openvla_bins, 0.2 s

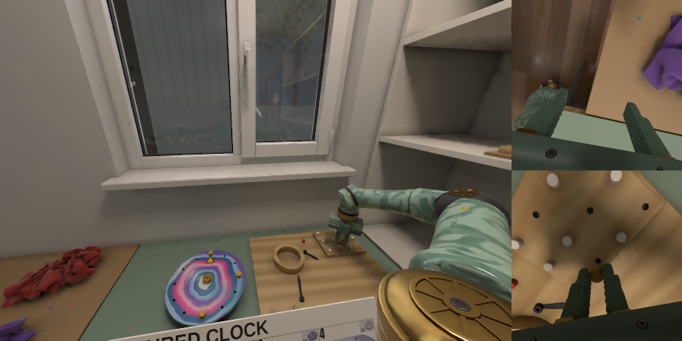R 342 290 684, 1 93 36, 87 17 -47, 17. L -567 369 136, 0 94 34, -17 -34 93, 70. Base. Camera 575, 0 -94 -35

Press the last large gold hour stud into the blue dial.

103 110 115 128 128 128 20 128 128 128 128 128 128 163 128 128 128
